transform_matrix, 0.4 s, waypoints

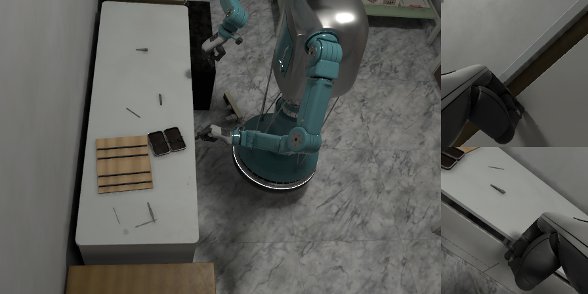R 427 35 265, -17 16 -97, 98 0 -18, 0, tips 21 44 80, 18 48 125, 6 44 75. L 489 296 107, 83 0 -56, -56 0 -83, 0, tips 21 -44 80, 17 -46 124, 6 -44 74. Base. Camera 661 1360 1598, -14 -56 -82, -99 7 13
right matrix: 0.032 0.985 -0.172 0.427 0.986 -0.004 0.165 0.035 0.161 -0.175 -0.971 0.265; gripper: 0.000; thumb: 0.021 0.044 0.080; index: 0.018 0.048 0.125; middle: 0.006 0.044 0.075
left matrix: -0.003 -0.562 0.827 0.489 -1.000 0.001 -0.002 0.296 0.000 -0.827 -0.562 0.107; gripper: 0.000; thumb: 0.021 -0.044 0.080; index: 0.017 -0.046 0.124; middle: 0.006 -0.044 0.074
base: 0.000 0.000 0.000

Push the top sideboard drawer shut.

right matrix: 0.033 0.984 -0.173 0.427 0.986 -0.004 0.165 0.035 0.162 -0.176 -0.971 0.265; thumb: 0.021 0.045 0.081; index: 0.018 0.047 0.124
left matrix: -0.004 -0.563 0.827 0.503 -1.000 0.002 -0.003 0.297 0.000 -0.827 -0.563 0.107; thumb: 0.021 -0.045 0.080; index: 0.015 -0.055 0.126; middle: 0.006 -0.043 0.075
